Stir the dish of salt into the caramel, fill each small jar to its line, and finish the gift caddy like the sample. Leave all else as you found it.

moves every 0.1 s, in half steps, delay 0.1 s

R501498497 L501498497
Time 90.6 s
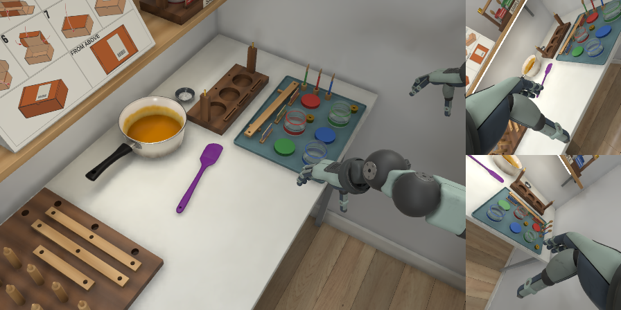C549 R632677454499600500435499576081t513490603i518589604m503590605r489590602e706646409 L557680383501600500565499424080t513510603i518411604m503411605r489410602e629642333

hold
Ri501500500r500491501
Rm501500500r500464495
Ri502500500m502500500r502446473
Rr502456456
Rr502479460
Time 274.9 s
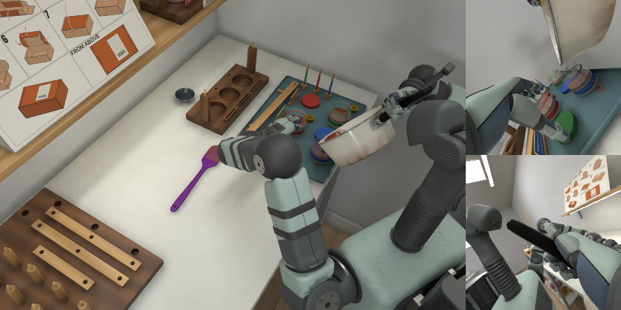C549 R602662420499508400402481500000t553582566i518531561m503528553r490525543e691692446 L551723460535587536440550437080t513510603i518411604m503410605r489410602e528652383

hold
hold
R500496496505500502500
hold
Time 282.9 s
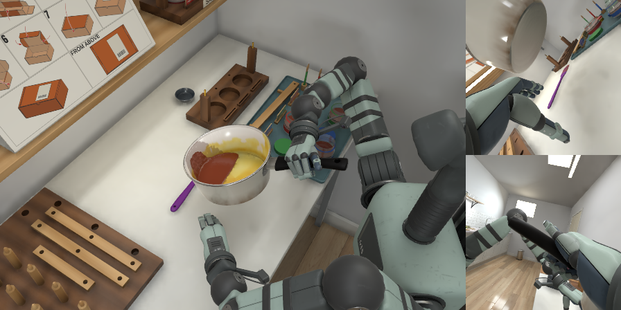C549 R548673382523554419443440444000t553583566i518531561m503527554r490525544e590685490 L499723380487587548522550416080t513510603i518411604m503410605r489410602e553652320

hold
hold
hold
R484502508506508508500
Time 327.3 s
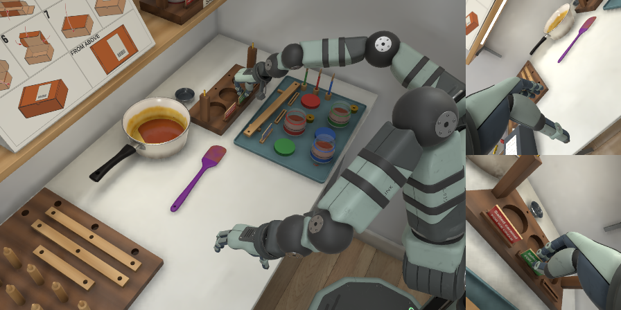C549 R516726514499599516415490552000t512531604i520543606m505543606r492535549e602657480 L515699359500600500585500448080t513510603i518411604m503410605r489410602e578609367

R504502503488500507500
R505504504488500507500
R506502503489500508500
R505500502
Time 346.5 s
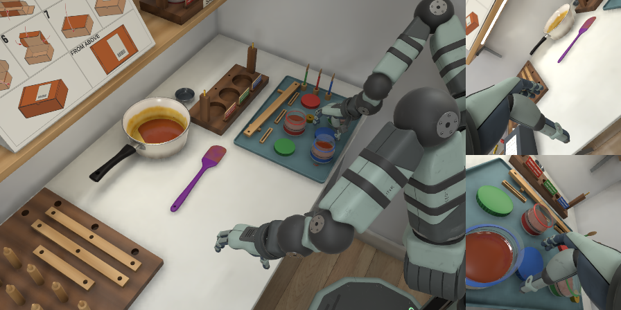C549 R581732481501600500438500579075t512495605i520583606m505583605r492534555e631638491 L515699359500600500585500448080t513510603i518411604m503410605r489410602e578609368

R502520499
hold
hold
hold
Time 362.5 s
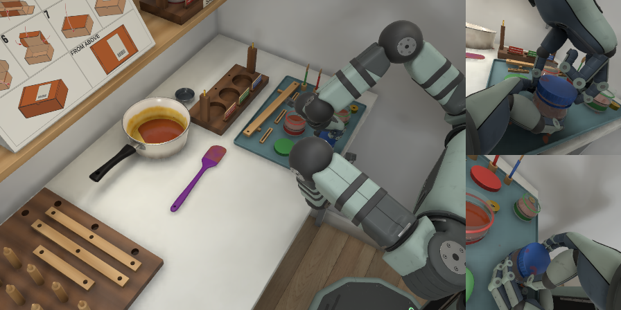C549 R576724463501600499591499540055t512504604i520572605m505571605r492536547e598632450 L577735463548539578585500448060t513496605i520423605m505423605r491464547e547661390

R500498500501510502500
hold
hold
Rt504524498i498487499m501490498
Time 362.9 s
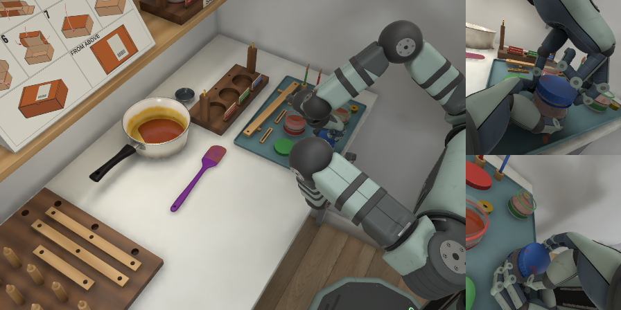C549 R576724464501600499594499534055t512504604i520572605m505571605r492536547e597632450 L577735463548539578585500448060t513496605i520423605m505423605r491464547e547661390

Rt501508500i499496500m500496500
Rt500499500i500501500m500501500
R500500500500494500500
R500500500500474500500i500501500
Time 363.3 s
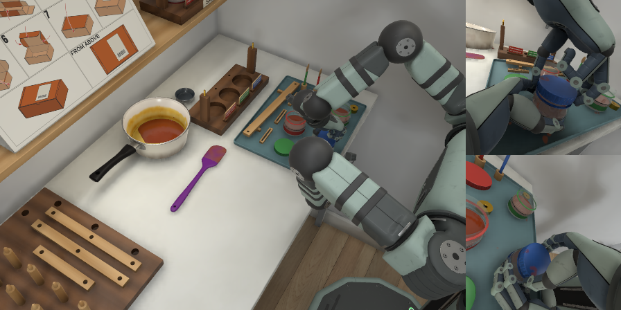C549 R576724464501600499594500534058t512503604i520574605m505572605r492536547e597632450 L577735463548539578585500448060t513496605i520423605m505423605r491464547e547661390

R502498499499450503500t501500500m500501500
R501498497499424503500t500497500i500502500m500502500
R501498497500406500500t500494500i500506500m500507500r500499502
R502498499500398500500t500494500i500508500m501509500r500498505
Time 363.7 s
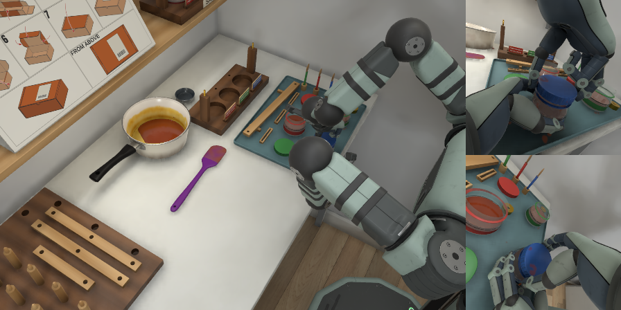C549 R575724464501600499571500571063t512500604i520576605m505575605r492536547e599628446 L577735463548539578585500448060t513496605i520424605m505423605r491464547e547661390

R502498499500396500500t501498500i500505500m501506500r500498507 Lt504457488i499523498m499522496
R502498499500398500500i500501500m500502500
R500498500500406500500m500499500r500500504
R500498500498422501500
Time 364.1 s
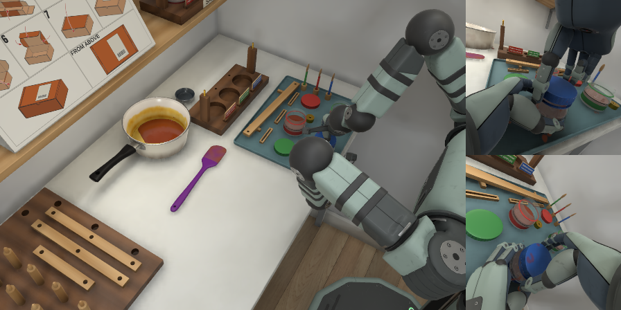C549 R576724464502600500503500600073t513497604i520582605m505582606r492534553e606619441 L577735463548539578585500448060t514496605i520424605m505423605r491464547e547661390

R500500500499442503500
R502500499501452502500r500500501
R501498497500458500500
R501498497500472500500
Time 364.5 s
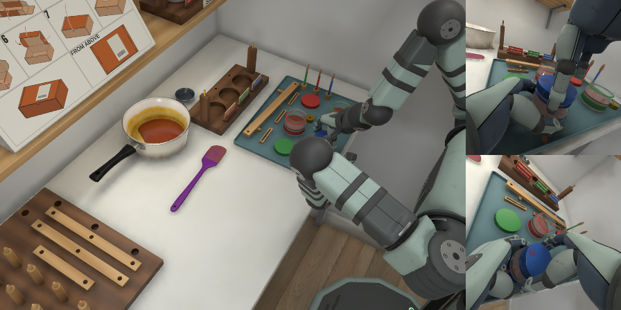C549 R575724464501600501460500592072t513497604i520582605m505581606r492534555e612616444 L577735463548539578585500448060t514496605i520424605m505423605r491464547e547661390

hold
hold
hold
Rt500504500i500495500m500497500
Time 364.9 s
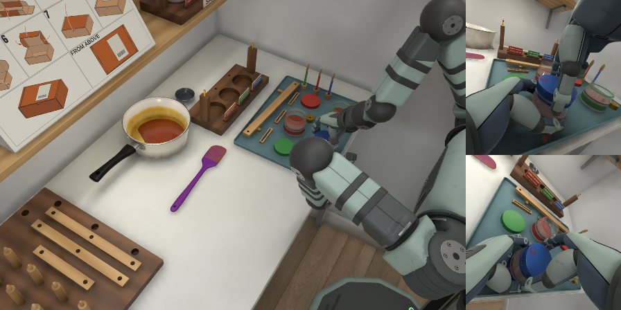C549 R575724464501600501453500588072t513497604i520582605m505581606r492534555e614615447 L577735463548539578585500448060t514496605i520424605m505423605r491464547e547661390

Rt500506500i500494500m500496500
Ri500494500m500495500
Rt500505500i500494500m500495500
Rt500506500i500494500m500495500
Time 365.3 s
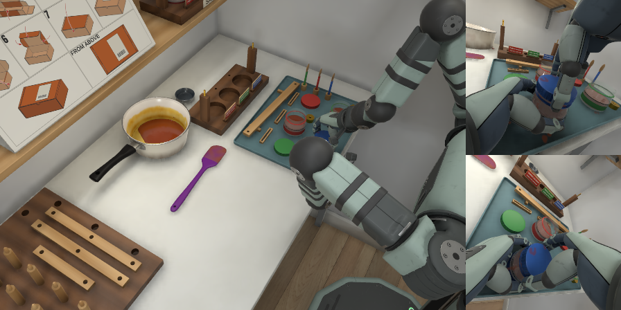C549 R575724464501600501453500588061t513502604i520576605m505577606r492534555e614615447 L577735463548539578585500448060t514496605i520424605m505423605r491464547e547661390

Rt500501500i500499500m500495500
Rt500506500i500496500m500498499
Rt500517499i499491500m500493499r500500498
Rt501528497i499485500m500488498
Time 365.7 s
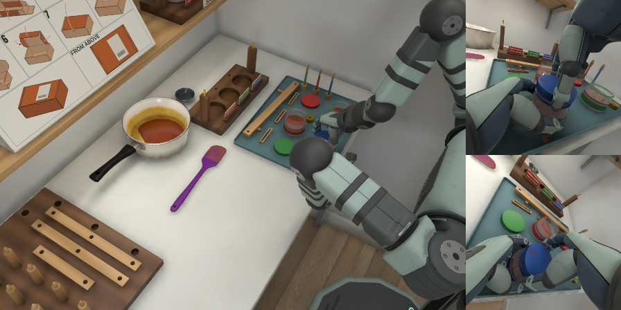C549 R575724464501600501453500588059t513503604i520575605m505575605r492534555e613615447 L577735463548539578585500448060t514496605i520424605m505423605r491464547e547661390

R502498499t501531496i499484500m500486498r500500497
R502498499500510500500t502531495i499482499m500485498
R502498499500530500500r500500498
R501498497500552500500r500500498
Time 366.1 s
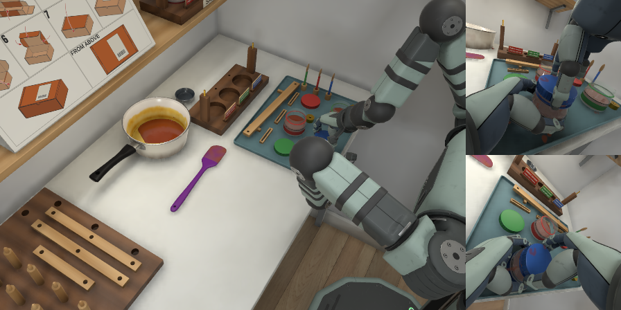C549 R575724464501600500458500591056t512505605i521574605m505574605r492534552e613615446 L577735463548539578585500448060t514496605i520424605m505423605r491464547e547661390

R501498497500574500500r500500498
R501498497502584499500
R501500497502588499500r500500498
R504500498500588500500e466534509
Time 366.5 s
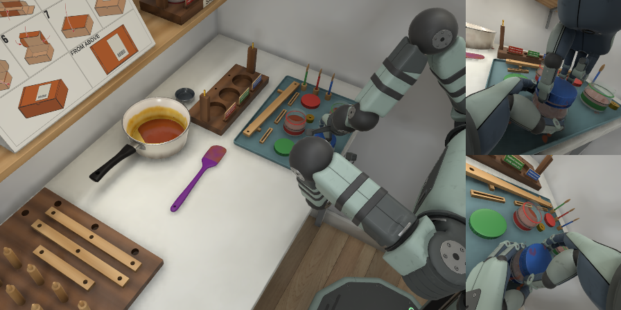C549 R575724464501600500503500600056t512505605i521574605m506574605r492534551e607618440 L577735463548539578585500448060t514496605i520424605m505423605r491464547e547661390

R504498498500588500500
R504498498500584500500t503531494r500501498
R504500498500576500500
R504500498500566500500
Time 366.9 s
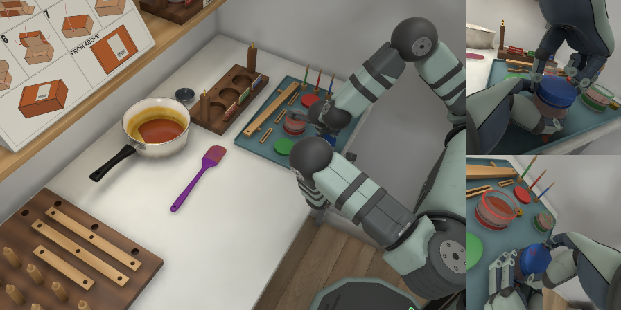C549 R575724464501600499568500574056t513505605i521574605m506574605r492534548e601625443 L577735463548539578585500448060t514496605i520424605m505423605r491464547e547661390

R504498498500554500500
R503498496500542500500i497483498r500501499
R503498496500538500500
R503498496500530500500
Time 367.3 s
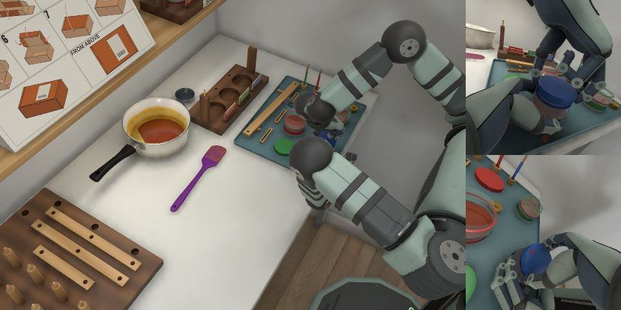C549 R575724464500600499589500546056t513505604i521574605m506574605r492535547e598630447 L577735463548539578585500448060t513496605i520424605m505423605r491464547e547661390

hold
R504498498500504500500
hold
hold
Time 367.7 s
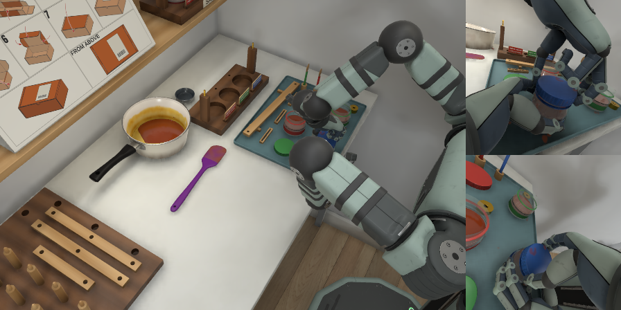C549 R575724464500600499594500533056t513505604i520574605m505574605r492536547e597631449 L577735463548539578585500448060t513496604i520424605m505423605r491464547e547661390

Rt501516499i499491500m500492499
Rt500501500i500500501m500500501
R502498499500498500500t500499500i500501500m500501500
R502498499500494500500m500501500
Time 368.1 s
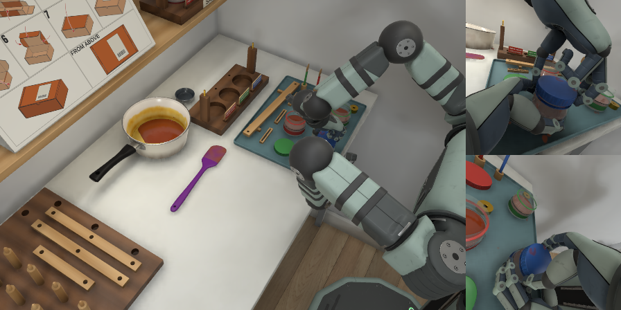C549 R576724464501600499594500533058t514504604i520574605m505574606r492536547e597631449 L577735463548539578585500448060t513496605i520424605m505423605r491464547e547661390

R501498497500476500500t499500500i500501500 Lt505456488i497522498m500522496
R503498496498452501500t499500500i500501500m500501500
R504500498498424501500t500496500i500505500m500505500
R502500499500404500500t500492500i500507500m500508500r500499504
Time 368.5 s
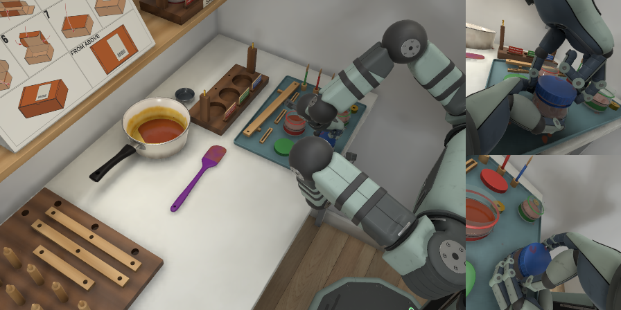C549 R575724464501600499583500556062t513502604i520576605m505576606r492536547e598629447 L577735463548539578585500448060t515496605i519424605m505423605r491464547e547661390

R502498499501396502500t500494500i500505500r500499505
R500498500501396502500t499498500m500502499r500500506
R500498500500396500500i499499500r500499505
R500498500500404500500t499502500r500499504
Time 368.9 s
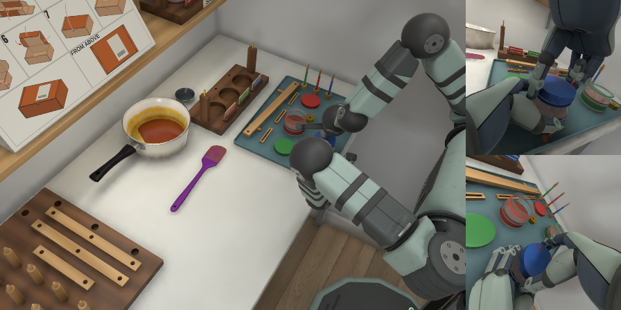C549 R575724464501600500521500598074t513496604i520582605m505582605r492535552e604621440 L577735463548539578585500448060t515496605i518424605m504424605r491464547e547661390

R502498499500424500500m500499500e527480522 Lt501456488m501521496
R502500499500442500500t500501500
R500500500498452501500
R499498498498458501500
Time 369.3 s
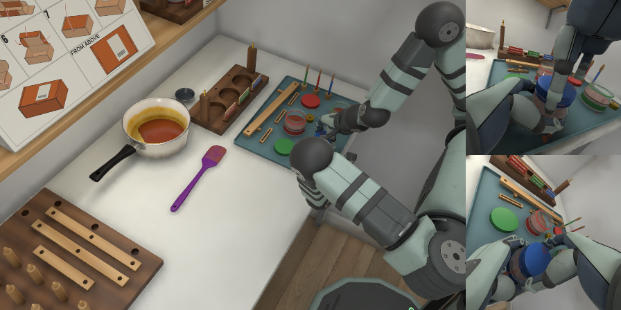C549 R576725464502600501467500594071t512497604i520581605m505581605r492534555e610616443 L577735463548539578585500448060t514496605i519424605m505423605r491464547e547661390

R501498497501472502500
hold
hold
hold
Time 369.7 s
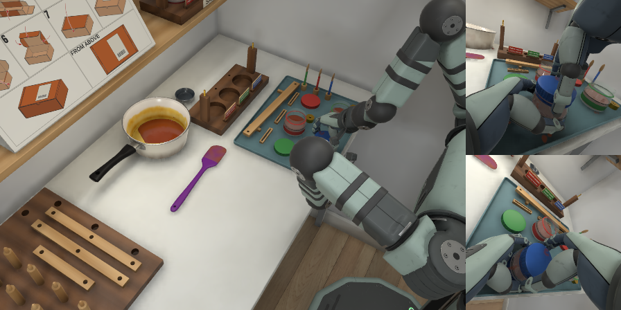C549 R576724464501600501452500588071t512497604i520581605m505581605r492534555e613615446 L577735463548539578585500448060t514496605i519424605m505423605r491464547e547661390

Rt500504500i500497500m500496500
Rt500505500i500495500m500495500
Rt500505500m500495500
Rt500505500i500496500m500495500
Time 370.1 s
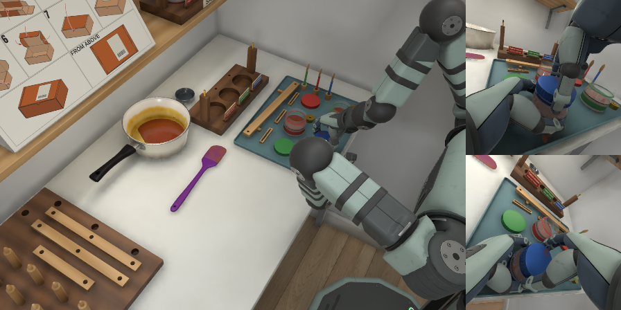C549 R575724464501600501452500588064t513501604i519578605m505577605r492534555e613615446 L577735463548539578585500448060t514496605i519424605m505423605r491464547e547661390

Rt500505500i500495500m500495500
Rt500501500m500499500
Rt501514500i500494501m500493500r500500499
Rt502530496i499487500m500486498r500500497
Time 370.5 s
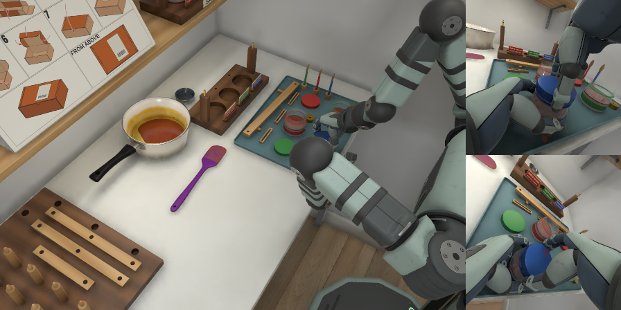C549 R575724464501600501452500588060t513503604i520575605m505575605r492534555e613615446 L577735463548539578585500448060t514496605i519424605m505423605r491464547e547661390

Rt503542490i499480499m499480496
Ri499480498 Lt501456488i500522498
R500498500500512500500t503541489i499478497m499478495r500500498
R500498500500532500500m500478495r500500498
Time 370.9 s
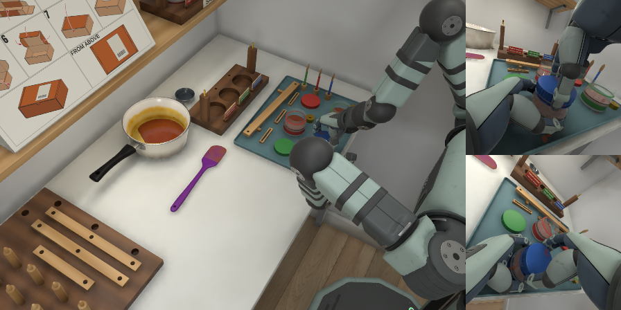C549 R575724464501600501453500588056t513506605i520574606m505575605r492534552e613615446 L577735463548539578585500448060t513496605i519424605m505423605r491464547e547661390

R502498499500554500500r500500498
R501498497500574500500
R501498497500586500500m500479495r500500498
R501498497502592499500
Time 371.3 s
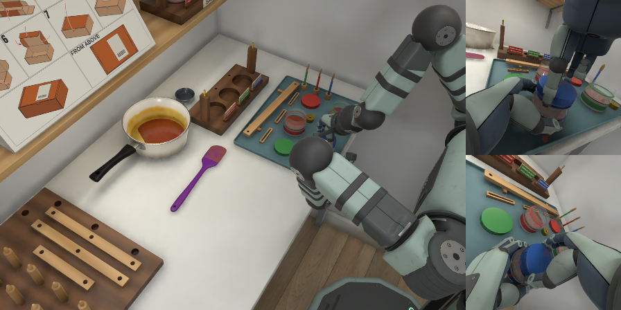C549 R575725464501600500487500599056t512505605i521574605m505574605r492534550e609617441 L577735463548539578585500448060t512496604i520424605m506423605r491464547e547661390

R502498499502578499500 Lt504456488m499522496
R504498498500554500500t505541489i497480498r500501498
R504498498500536500500
R504498498500528500500
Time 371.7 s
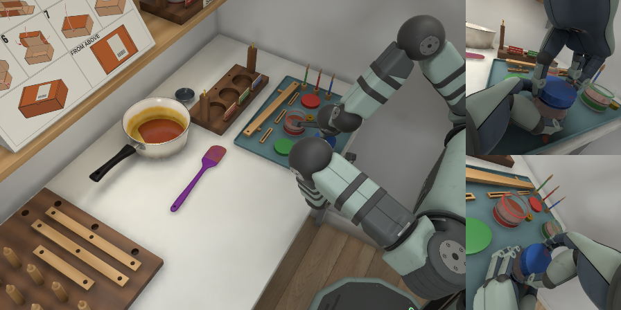C549 R575725464501600500541500591056t512506605i521574605m505574605r492534548e603622440 L577735463548539578585500448060t512496604i520424605m506423605r491464547e547661390

R504498498500524500500
R502498499500524500500r500501499
R502498499500526500500 Lt505456488i498521498
R502498499500526500500 Lt504453487i498525497m499526495
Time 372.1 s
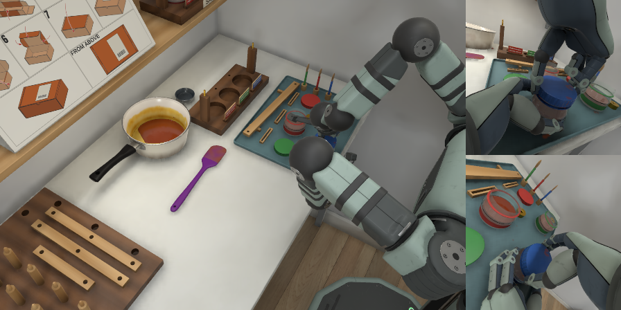C549 R575725464501600500560500580055t511506605i520574605m505574605r492535547e601625442 L577735463549539578585500447060t512496604i520424605m506423605r491464547e547661390

R504498498500526500500
R504498498500526500500
R504498498500526500500t509541489
R502500499500526500500
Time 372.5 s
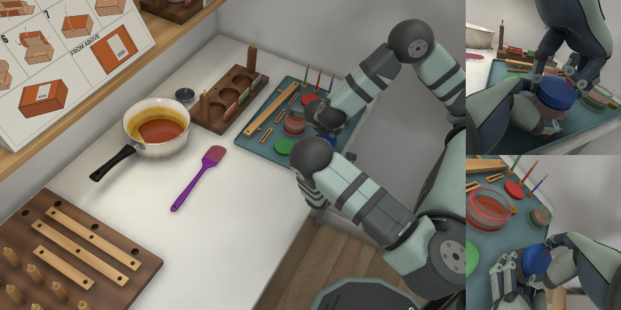C549 R575725464501600500573500568055t509506604i521574605m506575605r492536546e600627443 L577734463549539578585500447060t511497604i521425605m506423605r491464547e547661390

R502500499500524500500
R504498498500518500500
R504498498500512500500t511541489i496479498
R504498498500510500500
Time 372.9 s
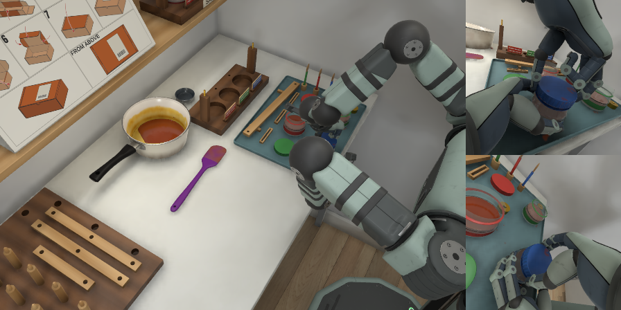C549 R576725464501600499582500557056t509506604i521574605m506575605r492536546e599628445 L577734463549539578585500447060t511497604i521425605m506423605r491464547e547661390

R502498499500510500500
R502500499500512500500t512541489
R502498499500512500500
R502498499500512500500
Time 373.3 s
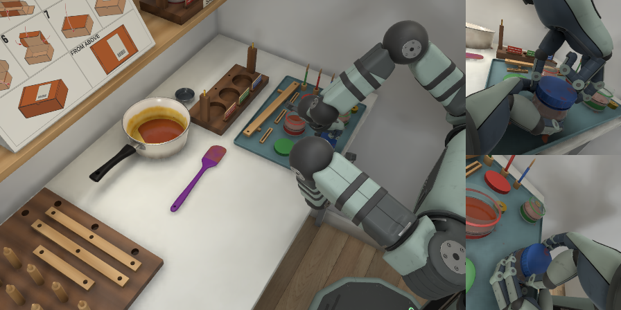C549 R576725464501600499585500552056t510506605i521574605m506574605r492536546e598629446 L577735463549539578585500447060t511497604i521425605m506423605r491464547e547661390

R502498499500512500500
R502498499500510500500
R502498499500510500500
R502498499500512500500t513541488
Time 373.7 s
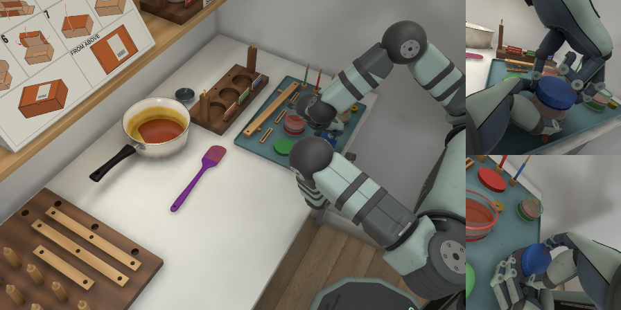C549 R576725464501600499588500548056t510506605i521574605m506574605r492536546e598630447 L577735463550539578584499446060t511497604i521425605m506423605r491464547e547661390

R502498499500512500500
R502498499500512500500
R502498499500514500500t515542488
R502498499500514500500
